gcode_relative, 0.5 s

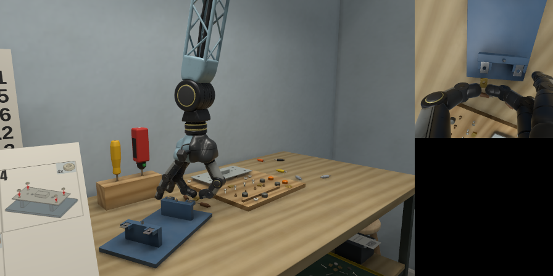R 668 -158 52, 0 0 -100, 100 3 0, 6, tips 0 -17 158, 30 106 170, 0 13 161, -30 106 170. Camera 296 537 349, 43 -89 -17, -90 -43 -2

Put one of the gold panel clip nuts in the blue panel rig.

G91 G1 X-0.1 Y0.4 Z-0.5 A0.0 B0.0 C0.5 S0.0
